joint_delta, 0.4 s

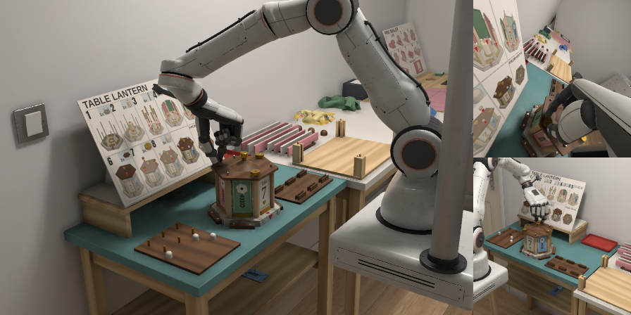R joints -18 28 91 -63 99 98, 610 47 170, 0 0 -100, -17 -99 0, 0, tips 10 51 176, 31 82 178, 10 63 98, -14 59 88, -31 58 79. Torso joints 530. Base. Camera -338 1160 720, 58 -73 -35, -79 -61 -3

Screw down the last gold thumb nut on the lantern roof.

R499501501501500501500t514507498i493493497m500500500r500500500l501500499 B500500500
